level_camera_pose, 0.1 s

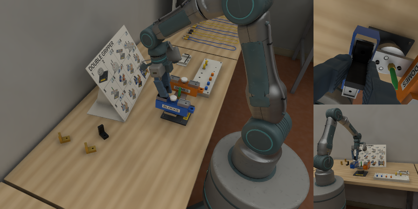R 63 671 827, 26 96 -11, 40 0 92, 23. Base. Camera 1695, 2 67 74, 100 -3 0
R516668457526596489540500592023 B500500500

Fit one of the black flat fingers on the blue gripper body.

R516668457526596489540500592038
